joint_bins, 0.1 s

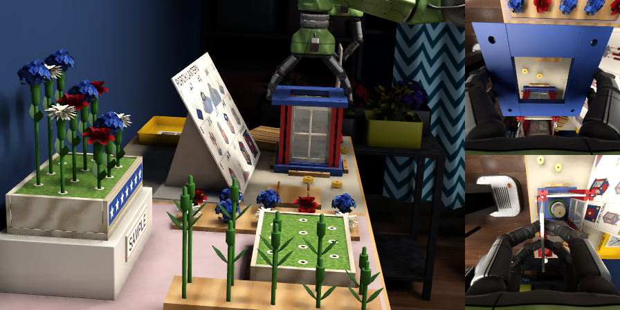R joints -26 3 79 35 111 159 136, 504 8 284, 0 1 -100, 100 0 0, 0, tips 19 -6 145, 18 7 146, -18 7 146, -18 -6 145. L joints 6 7 77 21 132 131 -54, 577 251 224, 1 0 -100, 100 -1 1, 126, tips 18 83 140, 18 -83 140, -18 -83 140, -18 83 140. Torso joints 840. Base. Camera 608 1901 537, 8 -96 -26, -100 -9 3

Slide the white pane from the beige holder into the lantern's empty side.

128 127 128 128 132 124 132 0 128 128 128 128 128 128 128 128 128 128 128 128 128 128 127 129 128 129 128 255 128 128 128 128 128 128 128 128 128 128 128 128 128 128 128 128
